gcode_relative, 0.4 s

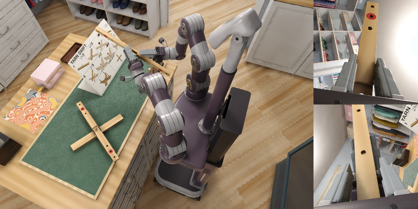R 393 -202 342, 80 56 22, 41 -23 -88, 47. L 466 -180 370, 69 -56 47, -41 24 88, 32. Base. Camera -36 528 1214, 22 -46 -86, -92 -39 -3

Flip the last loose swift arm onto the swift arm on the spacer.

T1 G91 G1 X0.9 Y-0.4 Z0.4 A0.0 B0.0 C0.0 S21.8
T2 G91 G1 X0.0 Y0.0 Z0.0 A0.0 B0.0 C0.0 S21.4
